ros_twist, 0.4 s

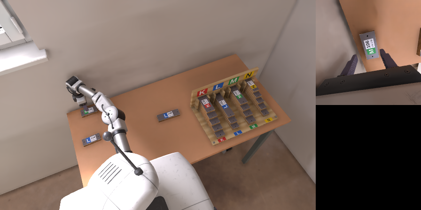R 927 125 81, 0 1 -100, -100 2 0, 66. Base. Camera -14 -56 1322, 51 -16 -84, -37 -93 -5

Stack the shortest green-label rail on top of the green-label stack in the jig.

twist: {linear: {x: -0.006, y: 0.005, z: -0.033}, angular: {x: 0.00, y: 0.00, z: 0.00}}
gripper: {position: 0.066}
cmd_vel: {linear: {x: 0.000, y: 0.000}, angular: {z: 0.000}}
